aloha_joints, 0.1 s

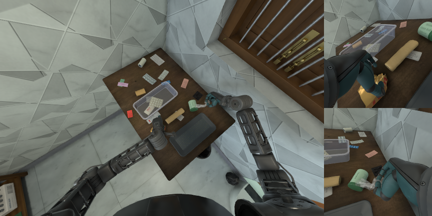R joints -6 38 3 107 50 -64 18, 484 -335 843, -8 37 -93, 99 -5 -11, 0, tips 18 35 106, 20 48 107, 7 45 63, -10 43 56. L joints 11 19 -63 112 -15 -82 80, 375 -22 789, 2 -19 -98, -98 -19 2, 35, tips 16 -14 113, 15 -84 118, 6 -43 74, -10 -40 66. Torso joints 380. Base. Head -6 69. Camera 216 -6 1519, 36 -4 -93, -10 -99 0
[0.188, 0.323, -1.091, 1.959, -0.256, -1.434, 1.401, 0.36, 0.016, -0.014, 0.113, 0.015, -0.084, 0.118, 0.006, -0.043, 0.074, -0.010, -0.040, 0.066, -0.103, 0.666, 0.044, 1.870, 0.880, -1.121, 0.318, 0.00, 0.018, 0.035, 0.106, 0.020, 0.048, 0.107, 0.007, 0.045, 0.063, -0.010, 0.043, 0.056, 0.380, 0.000, 0.000, 0.000, -0.101, 1.198]

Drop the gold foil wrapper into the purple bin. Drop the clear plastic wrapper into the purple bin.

[0.213, 0.297, -1.065, 2.042, -0.229, -1.542, 1.346, 0.62, 0.017, 0.005, 0.125, 0.015, -0.098, 0.126, 0.006, -0.043, 0.074, -0.010, -0.040, 0.066, -0.103, 0.667, 0.044, 1.869, 0.880, -1.121, 0.317, 0.00, 0.019, 0.044, 0.101, 0.022, 0.038, 0.100, 0.007, 0.045, 0.063, -0.010, 0.042, 0.056, 0.380, 0.000, 0.000, 0.000, -0.102, 1.197]
